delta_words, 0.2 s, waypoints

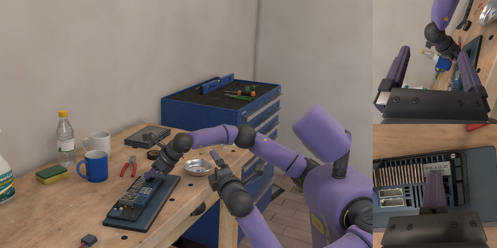R -124 588 1183, -65 74 18, 27 0 96, 0. L 87 464 1002, -27 -16 95, 18 96 21, 68. Camera 1518, 0 32 95, 100 -1 0

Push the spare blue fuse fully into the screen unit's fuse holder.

R down 3 tipaway 0 L right 0 tipaway 0
